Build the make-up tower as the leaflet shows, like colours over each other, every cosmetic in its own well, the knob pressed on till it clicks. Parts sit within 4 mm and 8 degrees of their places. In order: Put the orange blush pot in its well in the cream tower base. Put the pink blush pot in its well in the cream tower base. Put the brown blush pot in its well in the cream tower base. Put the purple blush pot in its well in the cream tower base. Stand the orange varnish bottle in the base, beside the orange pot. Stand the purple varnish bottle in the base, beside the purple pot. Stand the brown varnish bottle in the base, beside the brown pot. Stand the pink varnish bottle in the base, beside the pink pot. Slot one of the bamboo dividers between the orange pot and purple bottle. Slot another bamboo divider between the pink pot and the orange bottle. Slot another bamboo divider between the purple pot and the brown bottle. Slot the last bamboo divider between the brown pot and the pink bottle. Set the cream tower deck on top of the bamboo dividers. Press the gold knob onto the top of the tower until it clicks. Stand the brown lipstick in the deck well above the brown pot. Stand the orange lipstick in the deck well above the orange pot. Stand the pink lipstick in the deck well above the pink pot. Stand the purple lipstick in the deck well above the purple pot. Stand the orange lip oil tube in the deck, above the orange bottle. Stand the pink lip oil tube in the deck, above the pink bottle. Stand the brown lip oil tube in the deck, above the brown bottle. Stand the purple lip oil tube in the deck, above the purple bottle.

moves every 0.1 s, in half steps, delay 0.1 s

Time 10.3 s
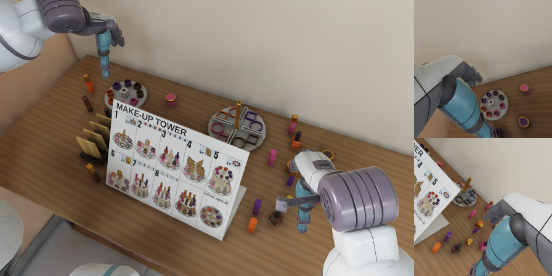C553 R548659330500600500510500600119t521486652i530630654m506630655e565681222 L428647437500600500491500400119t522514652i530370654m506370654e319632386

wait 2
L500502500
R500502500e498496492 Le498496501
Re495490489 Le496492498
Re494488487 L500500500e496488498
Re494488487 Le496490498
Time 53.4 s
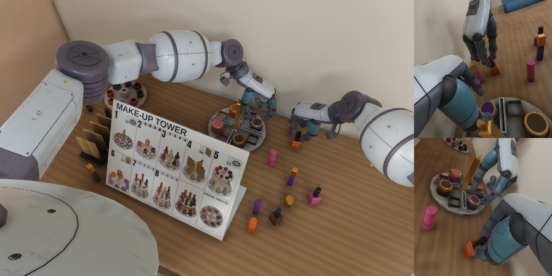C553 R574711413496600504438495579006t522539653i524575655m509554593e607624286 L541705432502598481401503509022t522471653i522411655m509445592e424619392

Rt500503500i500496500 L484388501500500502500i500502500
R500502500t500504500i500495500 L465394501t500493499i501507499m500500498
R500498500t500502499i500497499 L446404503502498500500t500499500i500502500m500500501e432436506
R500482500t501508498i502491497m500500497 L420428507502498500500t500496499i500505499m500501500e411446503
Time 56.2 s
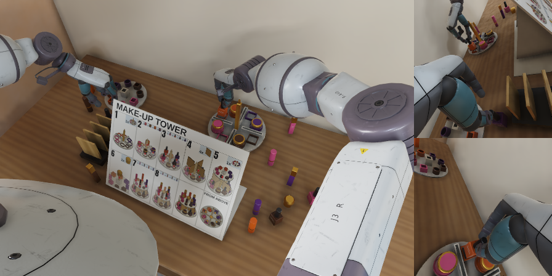C553 R512703446497600504462495592001t521542653i525571655m509555580e569600328 L405703442506600500400506496018t522469653i523415654m509445593e319612357

L496508501
hold
Rt503517495m500501499
hold
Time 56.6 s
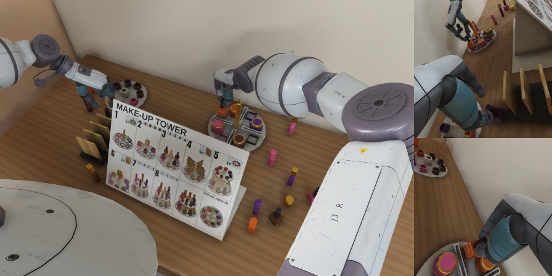C553 R512703446497600504462495592002t522542653i525571655m509556579e569600328 L405703442505600500400505496018t522469653i523415654m509445593e319612357

hold
R500498498
L500498500
hold
hold
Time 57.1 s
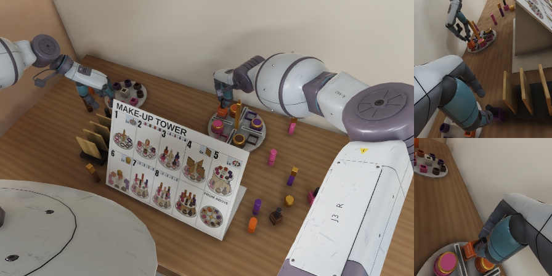C553 R512703445497600504462495592002t522542653i525571655m509556579e569600328 L405703442505600500400505496018t522469653i523415654m509445593e319612357

hold
R498500500500498498500
R498500502
R497500503498496498500
R498502502
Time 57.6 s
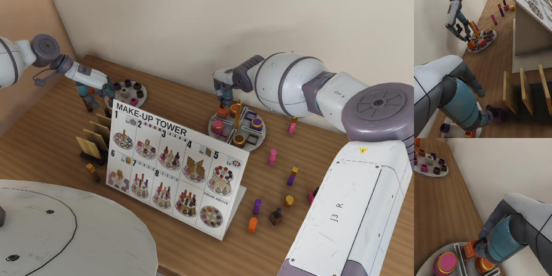C553 R511703446498600503460496592002t522542653i525571655m509556579e569601328 L405703442505600500400505496018t522469653i523415654m509445593e319612357

R500508500500498498500
R500512500
R500516500
R500516500
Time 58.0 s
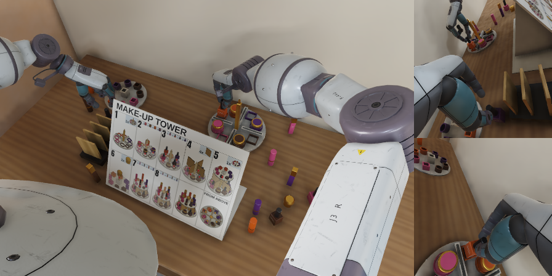C553 R511705446499600504460496591002t522542653i525571655m509556579e569602329 L405703442505600500400505496018t522469653i523415654m509445593e319612357

R500514500
R500512500
R500508500
hold
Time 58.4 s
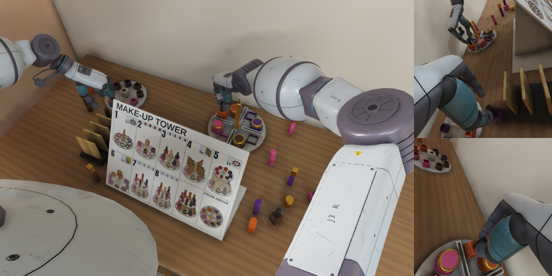C553 R511708446499600504460496592002t522542653i525571655m509556579e568604329 L405703442505600500400505496018t522469653i523415654m509445593e319612357

Rt504517495i502485495
hold
Rt503513496i501488496 L500502500500498500500
Rt500504499i500496499 L500504500500494500500
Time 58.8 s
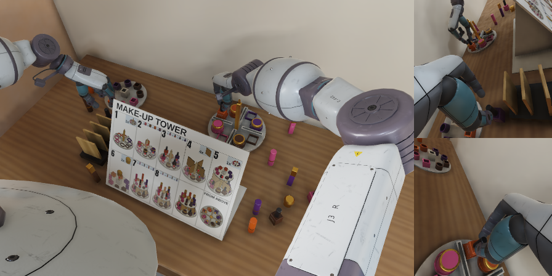C553 R511708446499600504460496592002t523542653i524572655m509556579e568604329 L405703442505600500400505496018t522469653i523415654m509445593e319612357

R500498500t499499500i501500500 L500506500500492500500
Ri501500500 L500508502500488500500
Rt500499500i501500500 L500512502500486500500t500499500
Rt500499500i500500499 L498524502500488500500t500496500i500503500
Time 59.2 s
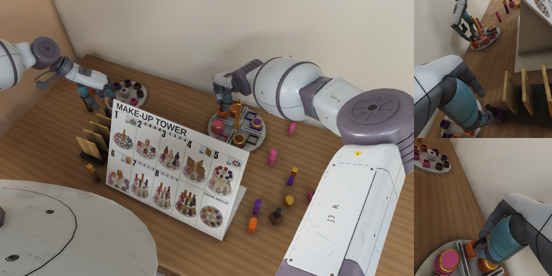C553 R511708446499600504460496591004t522540653i525574655m509556579e568604329 L405705443505600500401505488018t521469653i523415654m509445593e318613356

Rt500497500i499503499 L498532500500492500500
Rt500493499i498508499m500499504 L498534500t500496500
R500498500t500494500i498509500m500498508 L500528500t500497500i501503500
R500480500t500497500i499506500m500499509e502484498 L500516500
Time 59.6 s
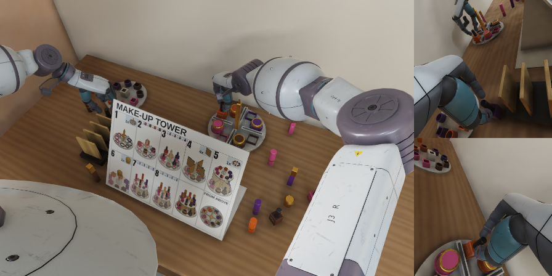C553 R511708446499600504460496592013t522534653i523580654m509555583e568604329 L405711443505600500401505484012t522464653i523419654m509445593e319614357

R502456498t500499501m500500503e505470495 Lt499497500i500503500
R503426493t500498500i500503500m500500503e513452485 Lt500497500i500503500
R507406484m500500503e523442475 Lt500497500
R513400466500498500500t500498500e536432460 Lt500497500i500503500
